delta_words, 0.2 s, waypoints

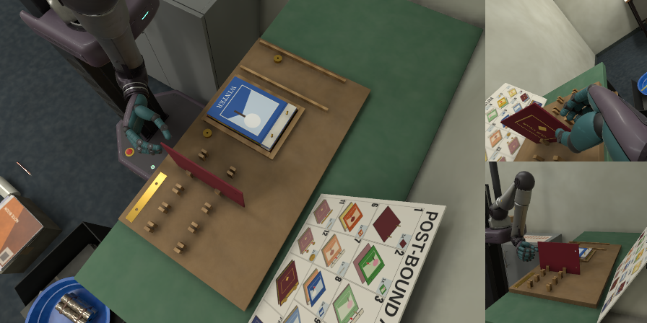R -218 590 269, 80 17 -58, -59 1 -81, 22, tips 15 28 124, 21 65 125, 4 65 125, -12 66 122, -28 68 109. Base. Camera 702, -4 94 34, 100 4 0

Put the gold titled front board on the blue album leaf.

R left 5 down 4 near 12 tipnear 1 ccw 3 open 1t500500500i500500500m500500500r500500500l500500500 B500500500
